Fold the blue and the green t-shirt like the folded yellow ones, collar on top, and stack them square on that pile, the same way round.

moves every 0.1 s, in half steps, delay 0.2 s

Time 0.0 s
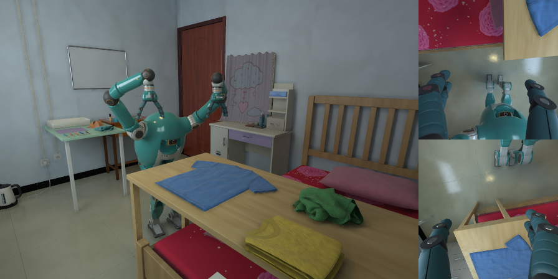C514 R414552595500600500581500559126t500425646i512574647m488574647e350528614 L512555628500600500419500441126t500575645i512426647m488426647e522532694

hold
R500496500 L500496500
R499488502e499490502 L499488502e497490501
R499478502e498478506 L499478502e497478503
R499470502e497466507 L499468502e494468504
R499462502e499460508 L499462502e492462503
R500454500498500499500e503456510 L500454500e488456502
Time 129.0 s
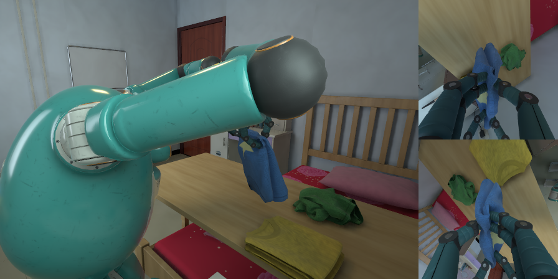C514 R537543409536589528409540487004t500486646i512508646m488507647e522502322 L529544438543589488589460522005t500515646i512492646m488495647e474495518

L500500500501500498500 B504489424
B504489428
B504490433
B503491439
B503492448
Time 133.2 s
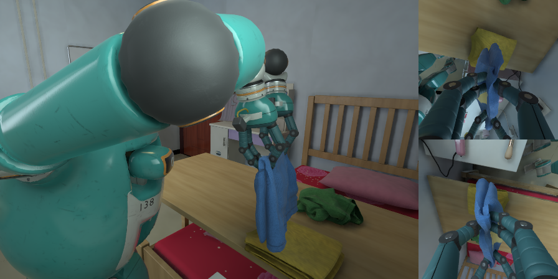C514 R532545375525596508419517556004t500486646i512508646m488507648e494500299 L546546401503596474583483447004t500515646i512492646m488494647e523503487

R499506530507510509500 L510504523507510509500
R499506528507510509500 L508504523508510507500
R500504526508508507500 L506506522508512507500
R498504525508508507500 L505506519508510507500
R497504523508508507500 L506504517506510507500
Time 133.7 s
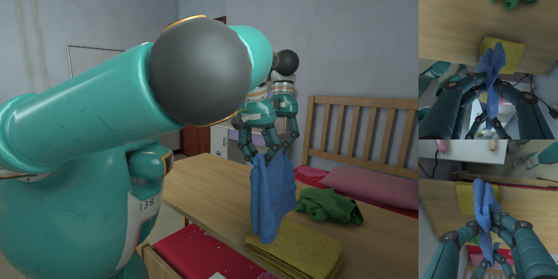C514 R531546384518597513423506563004t500486646i512508646m488507648e498501305 L549547408492598481578494438004t500515646i512492646m488494647e523504487

R497506523506506507500 L505504515506510507500
R499504519506506507500 L505504515506508507500
R498504516506506507500 L503506514506508507500
R498504516504506506500 L502504512504508506500
R498504514504506506500 L503504510504506506500
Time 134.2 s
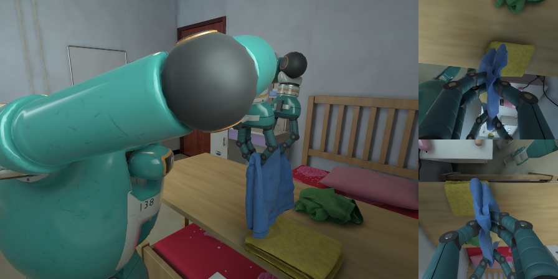C514 R531548390513598518427497568004t500486646i512508646m488507648e500503309 L550548412484598487572503431004t500514646i512492646m488494647e524505485

hold
hold
hold
hold
hold
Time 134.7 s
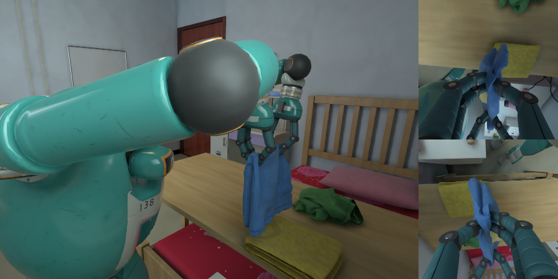C514 R530548392510598520429493571004t500486646i512508646m488507648e501504311 L550549414480598490570507429004t500514646i512492646m488494647e525506484

hold
hold
hold
hold
hold
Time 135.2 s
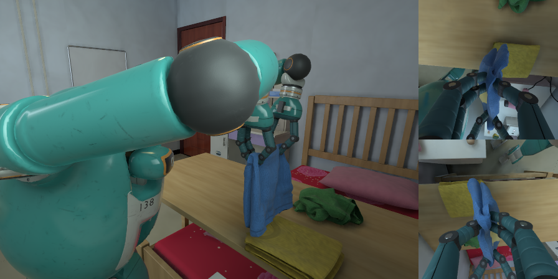C514 R530548392510598520429493571004t500486646i512508646m488507648e501504311 L550549414480598490570507429004t500514646i512492646m488494647e525506484

hold
hold
hold
R492500510501500503500 L492500510502502501500
R484502517503500503500 L486500518505502504500
R482502523505500504500 L483502521505500504500
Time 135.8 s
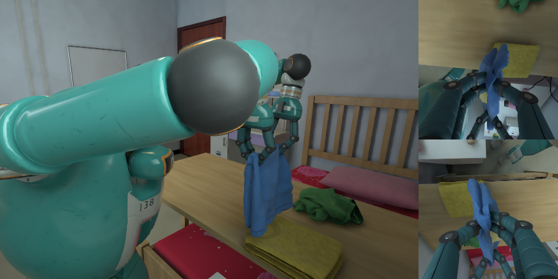C514 R530548392510598520429493571004t500486646i512508646m488507648e501504311 L550549414480598490570507429004t500514646i512492646m488494647e525506484

R483502521507500505500 L483504521505500504500
R483504521507498505500e502502505 L483506521507500505500e493494512
R484506519506498507500e502502505 L484506519506502507500
R484508517506500507500 L487508516506502507500
R488510514506500507500 L489510515506500507500
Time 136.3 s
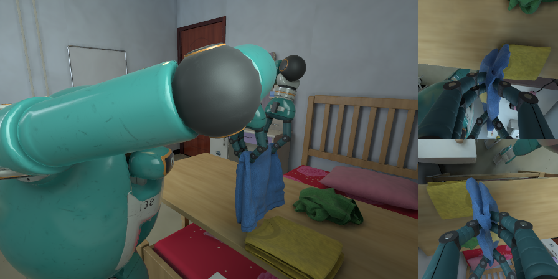C514 R525549398506597524429487570004t500487646i512508646m488507648e502505313 L545550420477597495569513429004t500514646i512492646m488494647e523506488

R492514510506498507500 L491514511506500507500
R495518507507498505500 L493518508507502505500
R496526505507500505500 L496526505507502505500
R497532503505500504500 L499532502505500504500
R501526498 L503526497
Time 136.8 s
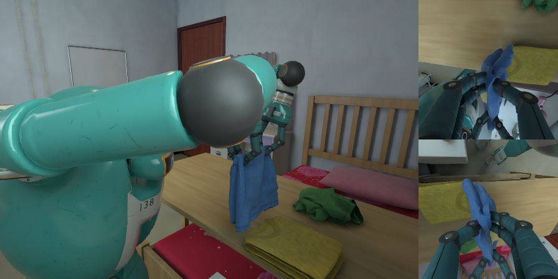C514 R522552401500596529430479568004t500487646i512508646m488507648e503509313 L542553423471596500567521429004t500514646i512491647m488494648e523507488

R507514492502500501500 L507516492
R516506483 L515506485
R521506474 L520504478
R527506470 L527504472
R530504469 L530504469500498500500
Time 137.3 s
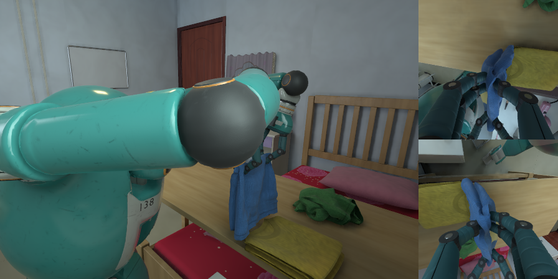C514 R523558401498595532430476567004t500487646i512508646m488507648e503514311 L543559422469595502567523429004t500514646i512491647m488494648e525510486

R529504471 L530504469e514500460
R527506472 L529506471e513498462
R523508475498500499500 L525508476
R521512476 L522512479501498498500
R522508479 L521506480499498497500
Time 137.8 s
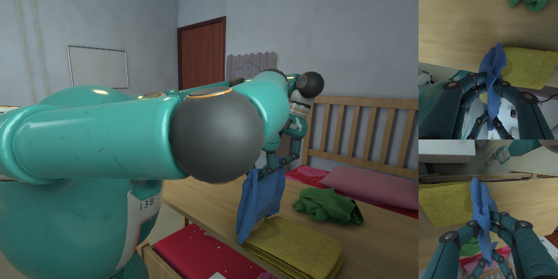C514 R531559392498595532430476567004t500487646i512508646m488507648e502516306 L552560414469595502567524430004t500514646i512491647m488494648e529510476

R519512480498500499500e494500493 L519512480499498497500
R516514481 L516514481499498497500
R516512483499500497500 L516514483
R516518483 L515518485498498499500
R516514483498500499500 L517514485
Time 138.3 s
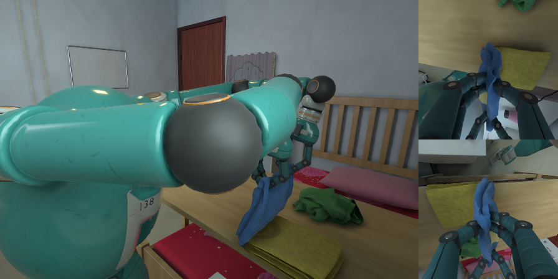C514 R537562386498595531430477567004t500487646i512508646m488507648e501517304 L557563408470596501569522431004t500514646i512491647m488494648e531512469

R513514484 L515512485
R512514487499500497500 L512514486
R512512487 L512514487499500497500
R509510489498502499500 L510512491499498497500
R505506493 L507506494
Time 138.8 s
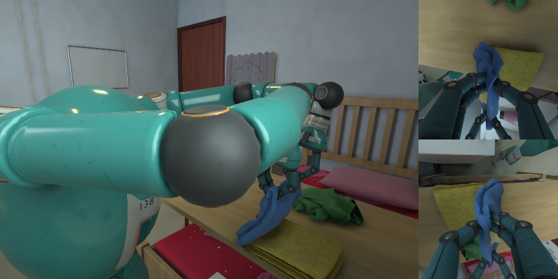C514 R541567382500595530429479568004t500487646i512508646m488507648e500520303 L561567404471596500569521431004t500514646i512491647m488494648e533515464

hold
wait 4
R500500500
hold
hold
R504502495 L504502495
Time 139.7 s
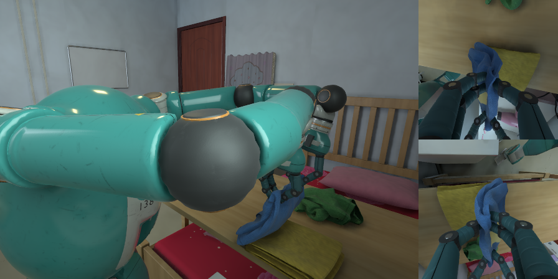C514 R542568381500596529430479568004t500487646i512508646m488507648e500520302 L563569402472596499570520432004t500514646i512491647m488494648e533516462

R511504489 L508504490500498500500
R515506485 L512506486498496499500
R515506485498500499500 L515506485498496499500
R515508485 L515508485500496500500
R516510483 L515508485500496500500
R516510481499500497500 L516510483498496499500
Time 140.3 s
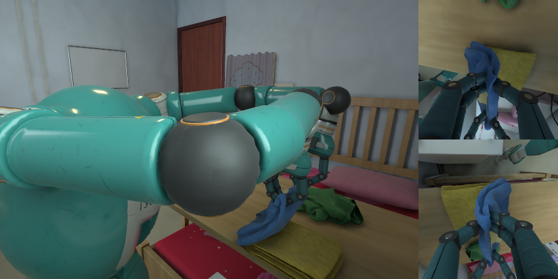C514 R545569378500596529430480568004t500487646i512508646m488507648e500521302 L565570400472596498572520433004t500514646i512491647m488494648e534517459

R516510481 L518512482499496497500
R516514481 L518514482499496497500
R518516482498500499500 L518514482498494499500
R518516482 L516514483498494499500
R516516483 L516516483499494497500
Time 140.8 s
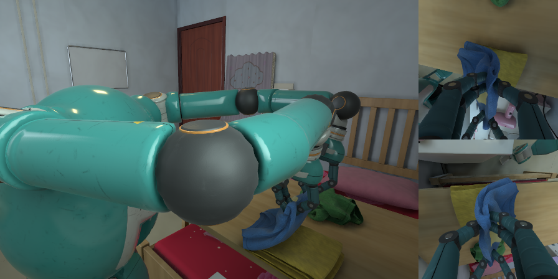C514 R550572373502596528430481569004t500487646i512508646m488507648e500523301 L570573395473596496574519436004t500514646i512491647m488494648e534519452

R516518483497500497500 L518518483499494497500
R516518483 L516518483497496497500
R516520483497500497500 L516520483495496496500
R516522483495500496500e501502498 L516522483496494494500
R515524485495500496500e501502498 L515524485498494495500
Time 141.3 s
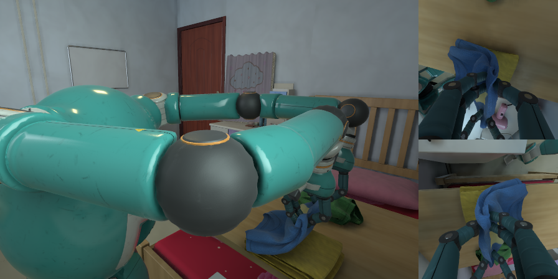C514 R554576369503596526429484569004t500487646i512508646m488507648e500525300 L574577390474596493578517440004t500514646i512491647m488494648e534522446

R513524484495500496500e499506497 L514526486498494495500
R512524486495500496500e499508497 L512524486495494496500
R512526487497502497500e498510499 L512524487495494496500e500506489
R509526489497502497500 L511524489498496495500e498506488
R509520489495500496500 L511520489498496495500e497508490
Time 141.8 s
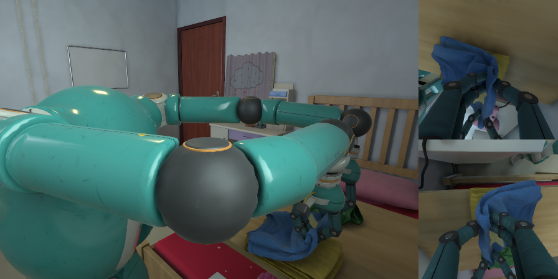C514 R559583364507597522429489569004t500487646i512508646m488507648e500527300 L578584385479597488582511444004t500514646i512492646m488494648e534526443

R508524490497500497500 L508526490497496497500e500514494
R507524492497500497500 L507524492497498497500
R507522492497500497500 L507520494497498497500
R506518496497500497500 L507518494498498495500
R504518495 L505518493
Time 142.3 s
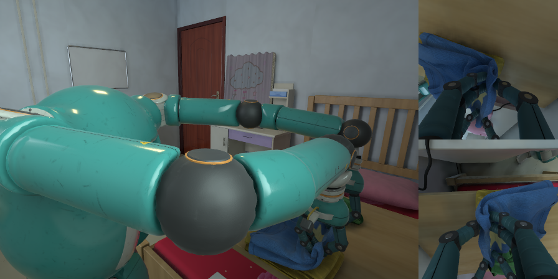C514 R561590361510598519429493570004t500487646i512508646m488507648e500530300 L581591383483597485584507446004t500514646i512492646m488494648e534528440

R504516495497502497500 L504518495499498497500
R503512497 L503512497
R500504500500500500500
hold
hold
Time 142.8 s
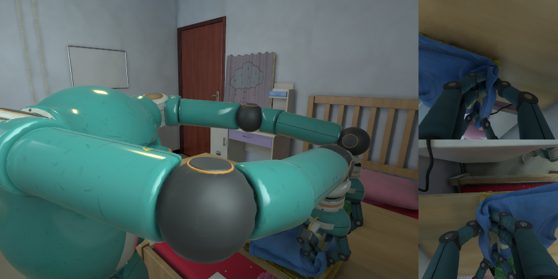C514 R563595360513598517429497571004t500487646i512508646m488507648e500532300 L582595381486598484585504447004t500514646i512492646m488494648e534531440

R497504501 L499502502
R497506503 L498506504
R496508505 L498508504
R495508507 L498506504
R495506507 L498506506
